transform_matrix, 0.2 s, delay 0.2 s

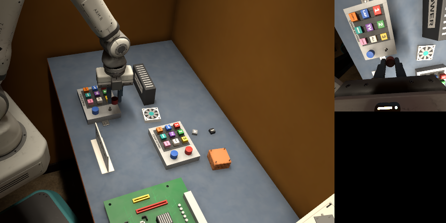R 432 -56 95, -1 0 -100, 89 -46 0, 22. Camera -57 -707 880, 54 45 -71, 73 -68 12
matrix: 0.463 0.886 -0.006 0.432 0.886 -0.463 -0.005 -0.056 -0.007 -0.003 -1.000 0.095; gripper: 0.022

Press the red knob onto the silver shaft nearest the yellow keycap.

matrix: 0.464 0.886 -0.007 0.428 0.886 -0.464 0.001 -0.035 -0.002 -0.006 -1.000 0.068; gripper: 0.000
